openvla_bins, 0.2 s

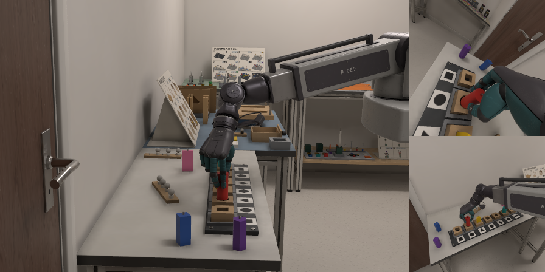R 46 117 1388, 1 97 23, -37 21 -90, 23, tips 14 25 122, 24 62 123, 6 63 123, -8 29 64, -17 31 56. Base. Camera 504, 2 -98 -22

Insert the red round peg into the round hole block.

128 132 129 128 128 128 21 128 128 128 128 128 128 128 128 128 128 128 128 128 128 128 128 128 128
